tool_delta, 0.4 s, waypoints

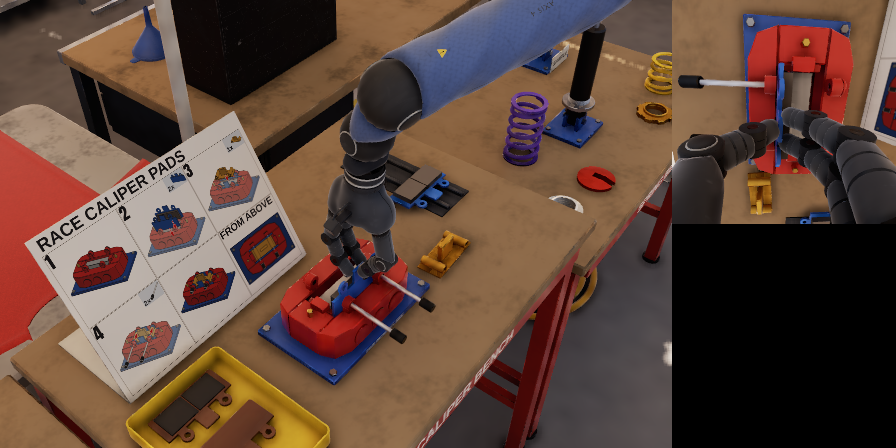R 13 868 846, -6 100 3, -76 -7 65, 0, tips 0 -15 175, 15 6 177, -15 5 177. Base. Camera 1000, -2 68 74, 100 2 0

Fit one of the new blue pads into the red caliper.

R500499509500500500500t500521490i500485493m500475485 B500500500
